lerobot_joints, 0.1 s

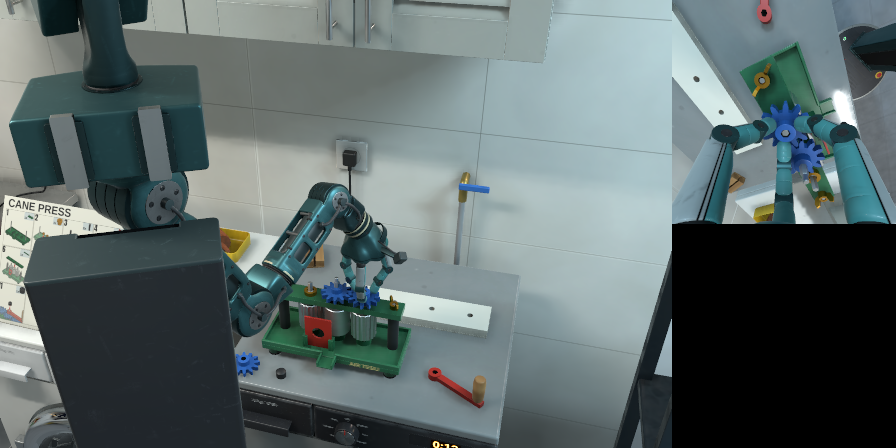R joints 50 22 98 -21 -85 -152, 346 -382 1026, -1 -1 -100, -12 99 -1, 26, tips 0 -20 153, 20 11 153, -18 10 153. Torso joints 828. Base. Camera -782 -109 1929, 83 -16 -54, -20 -98 -2
{"j1.pos": 50.1, "j2.pos": 21.7, "j3.pos": 97.9, "j4.pos": -21.0, "j5.pos": -84.7, "j6.pos": -152.1, "grip.pos": 17, "thumb_x.pos": 0.0, "thumb_y.pos": -19.6, "thumb_z.pos": 153.2, "index_x.pos": 19.8, "index_y.pos": 11.5, "index_z.pos": 153.1, "middle_x.pos": -18.1, "middle_y.pos": 10.4, "middle_z.pos": 152.6, "t1.pos": 827.5, "forward.pos": 0.0, "left.pos": 0.0, "turn_left.pos": 0.0}

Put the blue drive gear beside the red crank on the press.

{"j1.pos": 50.1, "j2.pos": 22.4, "j3.pos": 99.1, "j4.pos": -21.0, "j5.pos": -86.4, "j6.pos": -152.8, "grip.pos": 28, "thumb_x.pos": 0.0, "thumb_y.pos": -30.6, "thumb_z.pos": 153.2, "index_x.pos": 27.9, "index_y.pos": 16.5, "index_z.pos": 153.1, "middle_x.pos": -27.1, "middle_y.pos": 15.4, "middle_z.pos": 152.6, "t1.pos": 827.6, "forward.pos": 0.0, "left.pos": 0.0, "turn_left.pos": 0.0}
